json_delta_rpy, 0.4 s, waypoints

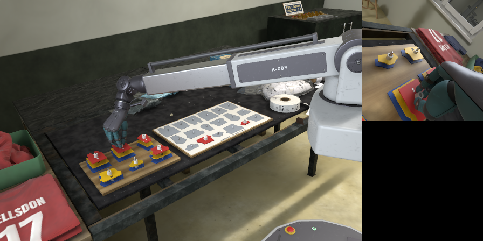R 817 170 62, 0 0 -100, 8 100 0, 8, tips 15 36 121, 24 60 122, 6 58 123, -9 31 78, -18 32 70. Base. Camera 84 985 662, 43 -79 -44, -89 -45 -8

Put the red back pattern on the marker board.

{"arm": {"position": {"x": -0.1, "y": 0.7, "z": 5.6}, "rotation": {"roll": 0.0, "pitch": -0.2, "yaw": 0.9}, "grip": 0.00, "thumb": {"thumb_x": 0.0, "thumb_y": 4.0, "thumb_z": -1.0}, "index": {"index_x": -1.0, "index_y": -2.9, "index_z": -0.6}, "middle": {"middle_x": 0.0, "middle_y": -2.2, "middle_z": -1.4}, "ring": {"ring_x": 0.1, "ring_y": -1.5, "ring_z": -5.7}, "little": {"little_x": 1.4, "little_y": -1.3, "little_z": -5.9}}, "base": {"forward": 0.1, "left": -0.1, "turn_left": 0.0}}
